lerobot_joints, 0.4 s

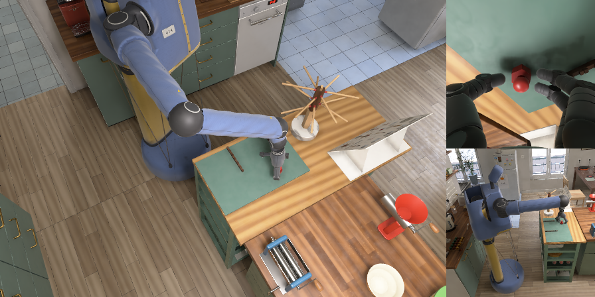R joints 97 25 -123 89 -52 1 38, 874 -113 926, 15 8 -98, -46 89 0, 56, tips 0 -40 164, 15 38 166, -15 38 166. Torso joints 838. Base. Camera 1076 -909 2419, -28 42 -86, 80 60 3
{"j1.pos": 97.4, "j2.pos": 24.6, "j3.pos": -123.4, "j4.pos": 88.6, "j5.pos": -51.8, "j6.pos": 1.1, "j7.pos": 37.5, "grip.pos": 37, "thumb_x.pos": 0.0, "thumb_y.pos": -39.9, "thumb_z.pos": 164.1, "index_x.pos": 15.2, "index_y.pos": 38.4, "index_z.pos": 166.1, "middle_x.pos": -15.2, "middle_y.pos": 38.5, "middle_z.pos": 166.0, "t1.pos": 837.9, "forward.pos": 0.0, "left.pos": 0.0, "turn_left.pos": 0.0}

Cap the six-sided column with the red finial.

{"j1.pos": 95.8, "j2.pos": 24.1, "j3.pos": -123.5, "j4.pos": 87.3, "j5.pos": -50.9, "j6.pos": 0.4, "j7.pos": 36.8, "grip.pos": 37, "thumb_x.pos": 0.0, "thumb_y.pos": -39.7, "thumb_z.pos": 164.0, "index_x.pos": 15.2, "index_y.pos": 38.9, "index_z.pos": 166.2, "middle_x.pos": -15.2, "middle_y.pos": 38.9, "middle_z.pos": 166.1, "t1.pos": 837.9, "forward.pos": 0.0, "left.pos": 0.0, "turn_left.pos": 0.0}
